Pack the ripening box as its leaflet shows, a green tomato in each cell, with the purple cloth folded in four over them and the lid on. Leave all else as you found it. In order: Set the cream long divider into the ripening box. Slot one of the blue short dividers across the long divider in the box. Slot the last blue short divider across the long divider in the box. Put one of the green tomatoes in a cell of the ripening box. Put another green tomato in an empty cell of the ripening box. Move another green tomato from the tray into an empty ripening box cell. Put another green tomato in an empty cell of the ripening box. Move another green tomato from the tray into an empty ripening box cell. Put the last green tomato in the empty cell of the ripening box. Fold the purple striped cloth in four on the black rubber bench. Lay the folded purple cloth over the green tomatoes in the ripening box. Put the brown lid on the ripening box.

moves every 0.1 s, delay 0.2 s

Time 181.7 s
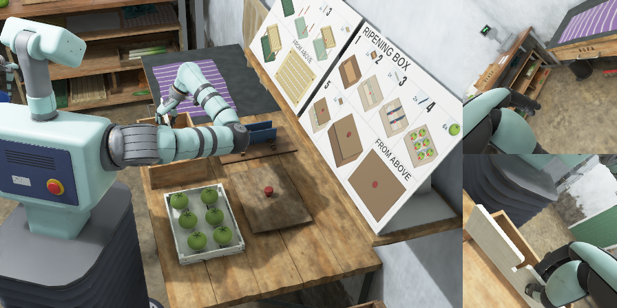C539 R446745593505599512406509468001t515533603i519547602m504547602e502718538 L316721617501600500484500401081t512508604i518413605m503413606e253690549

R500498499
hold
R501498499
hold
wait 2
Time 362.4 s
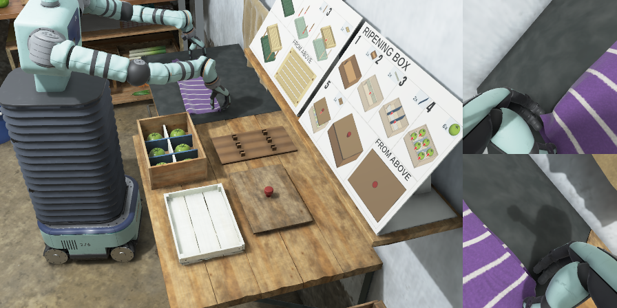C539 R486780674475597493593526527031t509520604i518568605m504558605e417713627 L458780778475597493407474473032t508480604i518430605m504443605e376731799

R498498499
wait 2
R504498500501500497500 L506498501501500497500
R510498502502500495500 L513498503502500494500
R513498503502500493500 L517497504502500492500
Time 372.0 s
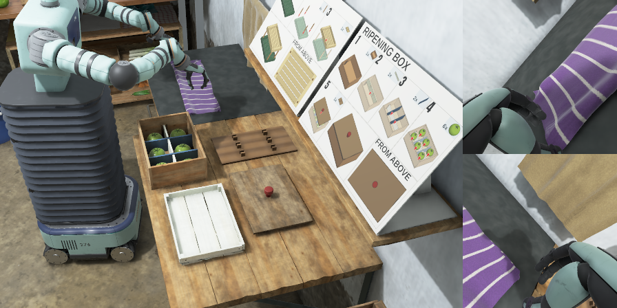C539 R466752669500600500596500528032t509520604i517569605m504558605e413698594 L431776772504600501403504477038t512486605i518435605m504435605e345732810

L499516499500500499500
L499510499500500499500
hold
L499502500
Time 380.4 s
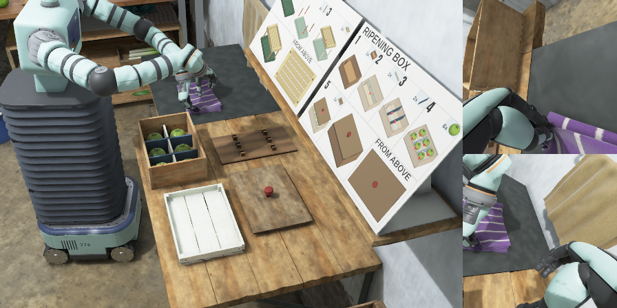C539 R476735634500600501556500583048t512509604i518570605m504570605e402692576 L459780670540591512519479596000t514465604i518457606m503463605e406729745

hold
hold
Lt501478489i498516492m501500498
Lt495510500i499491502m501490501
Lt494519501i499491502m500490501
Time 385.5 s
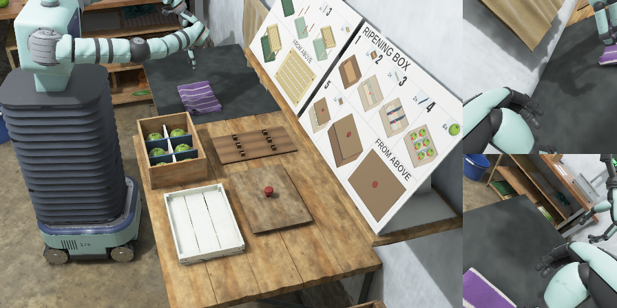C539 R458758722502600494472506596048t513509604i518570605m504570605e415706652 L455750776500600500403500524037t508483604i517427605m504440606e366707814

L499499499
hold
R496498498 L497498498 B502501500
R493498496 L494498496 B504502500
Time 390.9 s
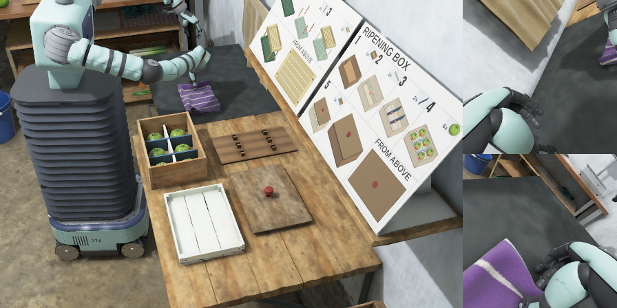C539 R459782719502600495473505596028t512516605i518568605m503545606e426721641 L455750776500600500403500524037t508483604i517427605m504440606e371703823

Rt502520495i500489499m501493496
R499500498t504535487i499479496m501489493
Rt506541480i499472493m501485491
R499500499i499479493m501486492
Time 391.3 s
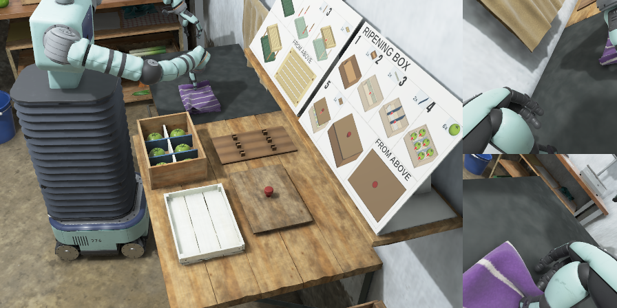C539 R459782719502600495473505596017t512524604i518564605m504542605e426722641 L455750776500600500403500524037t508483604i517427605m504440606e371703823

Rt503528484m501483491
R499500499t503528484i500486494m502483491
hold
Rt503529483i500485494m502483490
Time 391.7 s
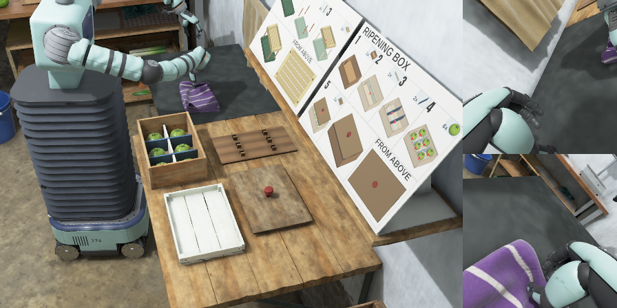C539 R459783719502600495473505596000t515535601i516550602m503541606e426722641 L455750775500600500403500524037t508483604i517427605m504440606e371703823

Rt503530482
R499501499i500484493
hold
hold
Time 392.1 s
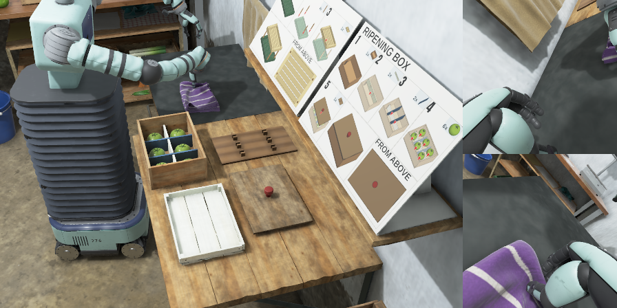C539 R459782719502600495473505596000t515536602i514550603m503541606e426722641 L455750775500600500403500524037t508483604i517427605m504440606e371703823

Ri503484493
R499496499
R499490499
R499484499t502530481i500483492
R498480499
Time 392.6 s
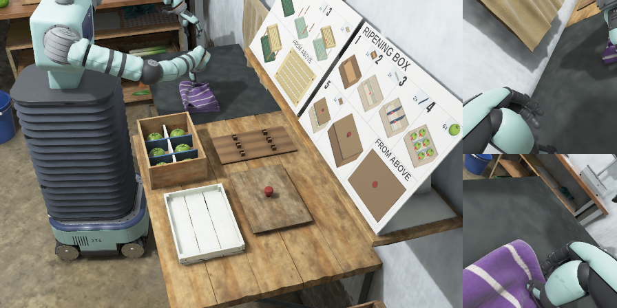C539 R459781719502600495473505596000t518537602i517550603m503540606e426721641 L455750776500600500403500524037t508483604i517427605m504440606e371703823

R498480499
R498485499t499525483i503482492m501491494
R499491499
hold
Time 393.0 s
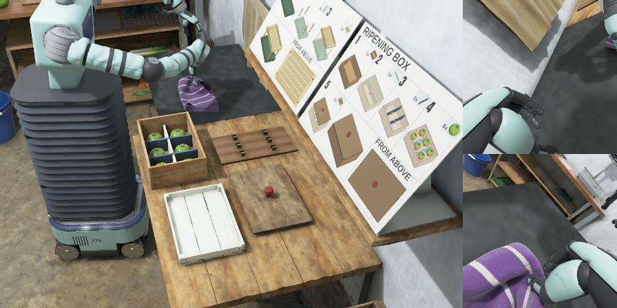C539 R458774719502600495473505596000t520543600i513552603m504530600e428717639 L455750775500600500403500524037t508483604i517427605m504440606e371703823

hold
R499498499
hold
R499492497
R500482492
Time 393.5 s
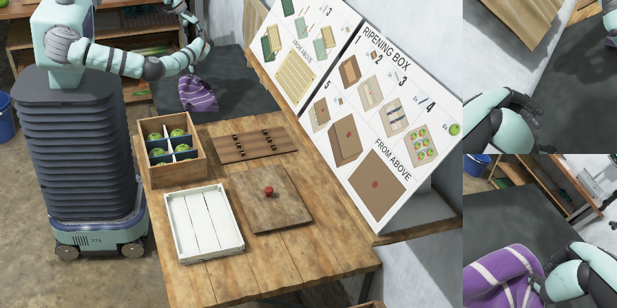C539 R459773719502600495473505596000t520543600i513552603m504530601e428717639 L455750775500600500403500524037t508483604i517427605m504440606e371703823

R502470487
R504458483
R505452481500501500500
R505449482500504501500e506470482
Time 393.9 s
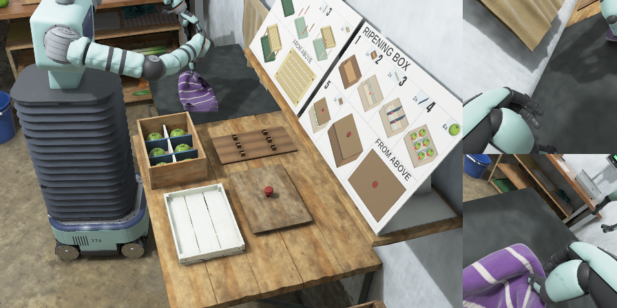C539 R460764715502600495473505596000t520543600i513552603m504530601e430711632 L455750776500600500403500524037t508483604i517427605m504440606e371703823

R506450485501509501500e504469482
R507453488502514500500
R507458491502516500500
R507464493502517501500
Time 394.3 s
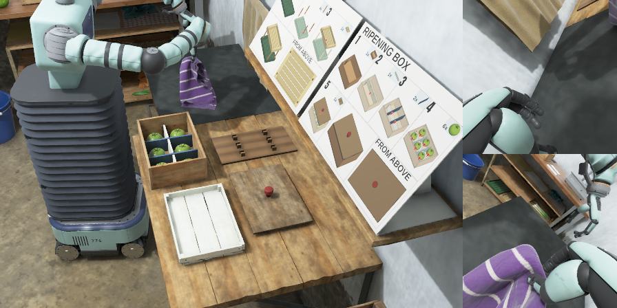C539 R463742708501600496483504598000t520543600i513552603m504530600e432698623 L455750775500600500403500524037t508483604i517427605m504440606e371703823

R506469495502518501500
R506472497502518500500
R505476497502515500500
R503483498501511500500
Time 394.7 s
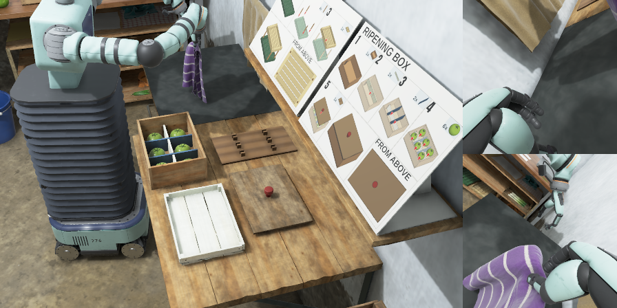C539 R466727706500600499509501600000t521543600i513552603m504529600e431688619 L455750775500600500403500524037t508483604i517427605m504440606e371703823

R501490498501507500500
R500495498
hold
hold
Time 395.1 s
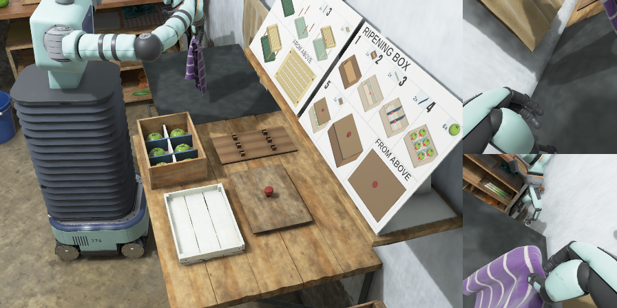C539 R468721705500600500524500597000t521544599i513552603m505529600e431685617 L455750776500600500403500524037t508483604i517427605m504440606e371703823

hold
hold
hold
R499499499
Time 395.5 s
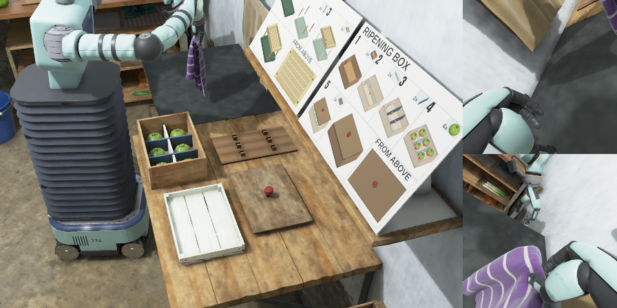C539 R468721705500600500524500597000t521544599i513552603m505529600e431685617 L455750775500600500403500524037t508483604i517427605m504440606e371703823

hold
hold
hold
hold
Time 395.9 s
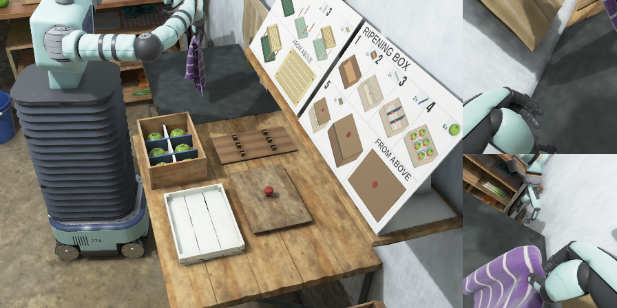C539 R468722705500600500524500597000t521544599i513552603m505529600e431685617 L455750775500600500403500524037t508483604i517427605m504440606e371703823

B498496502
B496489507
B493481512
B490474517
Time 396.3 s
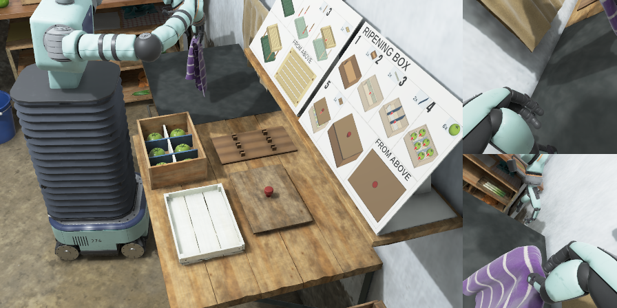C539 R468722706500600500523500597000t521544599i513552603m505529600e431685616 L455750775500600500403500523037t508483604i517427605m504440606e369703821

B487467521
B484460525
B482454529
B481449533
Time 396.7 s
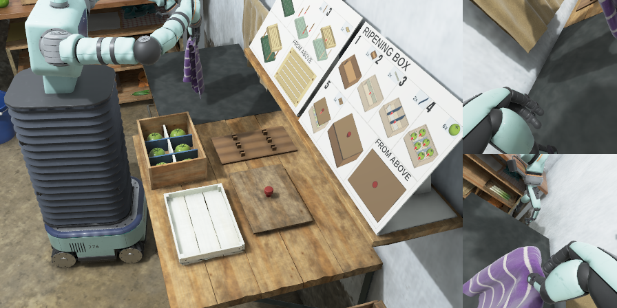C539 R462722699500600500518500598000t521544599i513552603m505529600e430685607 L445750768500600500402500518037t508483604i517427605m504440606e356703808

B480444535
B478440537
B477437539
B477436541
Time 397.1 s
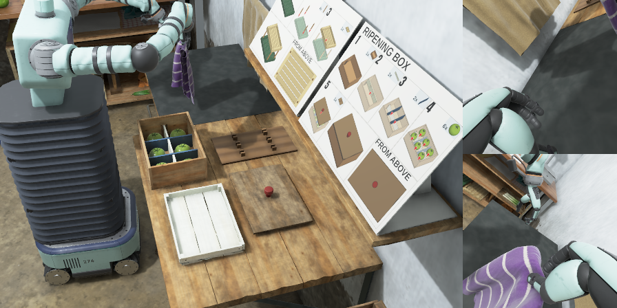C539 R453722688500600500508500600000t521544599i513552603m505529600e431685593 L429750755500600500400500508037t508483604i517427605m504440606e336703785

B477435542
B476435541
B476435540
B477438539
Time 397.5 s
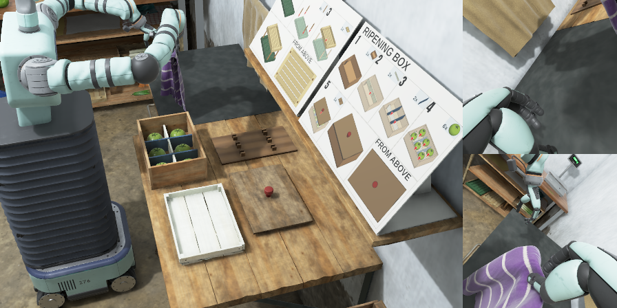C539 R444721673500600500495500600000t521544599i513552603m505529599e435685576 L412750737500600500400500495037t508483604i517427605m504440606e316703754

B479441538
B480444535
B481449532
B483454529
